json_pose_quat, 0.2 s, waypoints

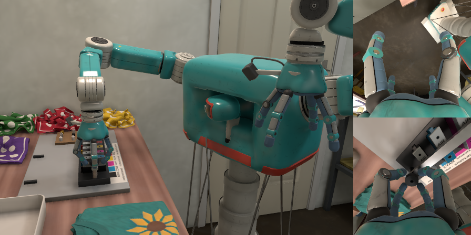R 469 -179 89, 1 0 -100, -92 39 -1, 35, tips 0 -24 122, 24 0 123, 0 25 123, -25 0 123. L 317 333 301, 1 1 -100, 0 -100 -1, 126, tips 0 73 123, 73 0 123, 0 -73 123, -73 0 123. Base. Camera 817 598 488, -62 -73 -30, -77 64 3
{"right": {"position": [0.469, -0.179, 0.089], "rotation": [0.005, -0.554, 0.832, -0.002], "gripper": 0.035, "thumb": [0.000, -0.024, 0.122], "index": [0.024, 0.000, 0.123], "middle": [0.000, 0.025, 0.123], "ring": [-0.025, 0.000, 0.123]}, "left": {"position": [0.317, 0.333, 0.301], "rotation": [0.004, -1.000, 0.001, -0.004], "gripper": 0.126, "thumb": [0.000, 0.073, 0.123], "index": [0.073, 0.000, 0.123], "middle": [0.000, -0.073, 0.123], "ring": [-0.073, 0.000, 0.123]}, "base": [0.000, 0.000, 0.000]}

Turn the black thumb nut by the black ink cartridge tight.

{"right": {"position": [0.469, -0.179, 0.090], "rotation": [0.005, -0.742, 0.670, 0.000], "gripper": 0.036}}
